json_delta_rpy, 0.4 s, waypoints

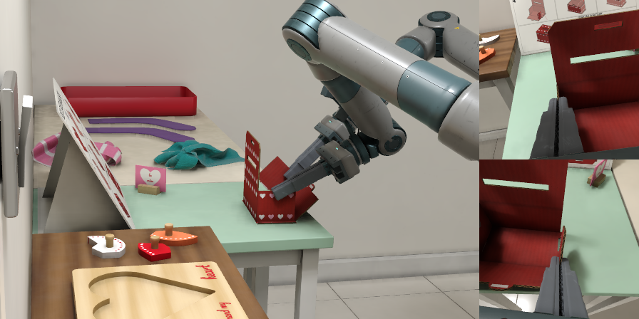R 605 -102 64, 56 42 -71, 57 -82 -4, 2. L 565 56 68, 71 52 -48, 60 -80 1, 2. Base. Camera -67 1556 538, 42 -87 -24, -90 -44 3

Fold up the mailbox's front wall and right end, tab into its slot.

{"right": {"position": {"x": 17.8, "y": 13.7, "z": 2.7}, "rotation": {"roll": -13.8, "pitch": 14.9, "yaw": 0.5}, "grip": 0.00}, "left": {"position": {"x": -0.1, "y": 0.6, "z": -2.6}, "rotation": {"roll": -0.3, "pitch": 0.4, "yaw": 0.1}, "grip": 0.00}}
